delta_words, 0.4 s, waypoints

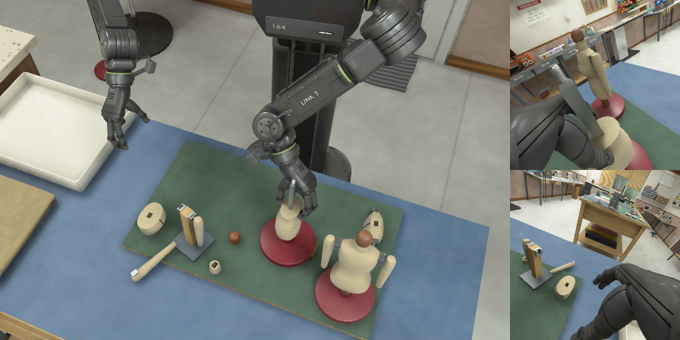R -284 931 779, 31 94 -12, -50 6 -86, 75, tips 13 -4 105, 19 83 106, 5 83 105, -8 34 55, -18 32 50. L 81 976 599, -16 94 -29, -86 1 51, 40, tips 13 -9 105, 20 -63 106, 6 -61 105, -9 -36 47, -18 -35 42. Base. Camera 1149, 0 81 58, 100 0 0

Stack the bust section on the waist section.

R right 5 down 62 near 60 tipaway 3 cw 27 tipright 4 close 1t500500500i500500500m500500500r500500499l500500499 L right 24 up 40 away 13 cw 10 open 19t501507500i500489500m500487500r500501504l501502504 B500500500
